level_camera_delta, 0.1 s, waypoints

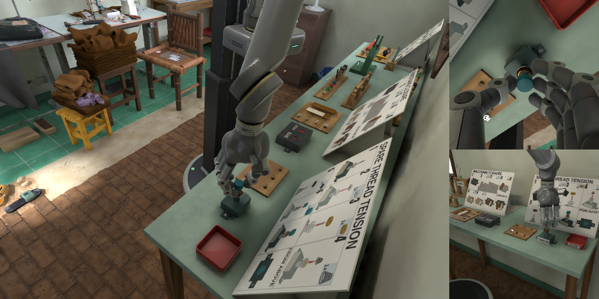R 78 502 463, 0 100 0, -99 0 -14, 22, tips 0 -23 175, 30 19 177, 0 23 178, -30 19 177. Camera 603, 5 65 76, 100 -8 0

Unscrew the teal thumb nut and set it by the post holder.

R499499500501447499485t500505498i500501500m500494498r500499500
